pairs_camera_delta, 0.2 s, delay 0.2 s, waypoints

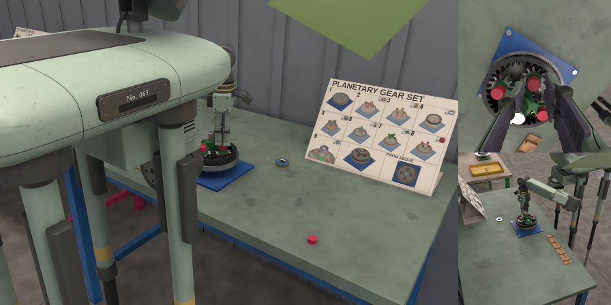R -17 -46 1171, -1 90 44, -12 43 -89, 29. Base. Camera 600, 1 -90 -44

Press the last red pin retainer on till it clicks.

position x=+70 y=+44 z=-90 rotation rx=+0.3 ry=+4.5 rz=+2.4 grip=+4 | base forward=+0 left=+0 turn_left=+0.0
